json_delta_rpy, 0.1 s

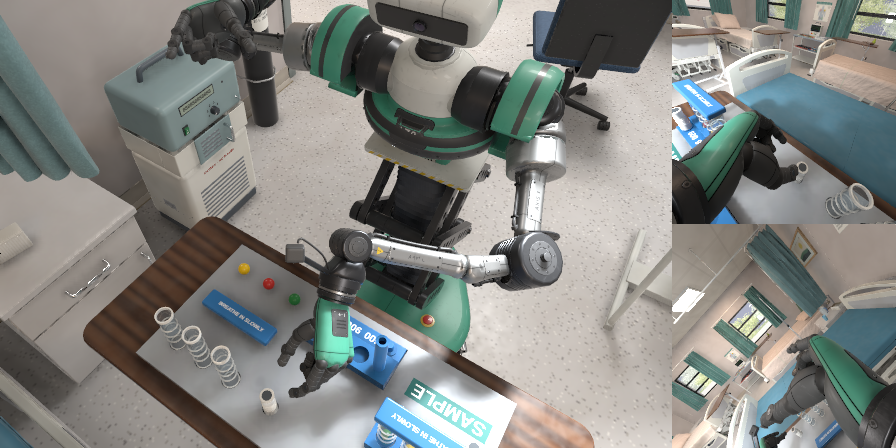R 438 -212 1332, 68 73 -8, 73 -68 6, 72, tips 15 -12 123, 15 105 124, 6 44 75, -10 40 67, -22 39 60. L 691 86 1004, 55 -39 -74, -59 -81 -2, 23, tips 15 -20 124, 15 -73 125, 6 -44 75, -10 -40 66, -21 -39 60. Base. Camera 905 310 1742, -53 -34 -78, -54 84 0

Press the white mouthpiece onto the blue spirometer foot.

{"left": {"position": {"x": 2.8, "y": -1.4, "z": -16.6}}}
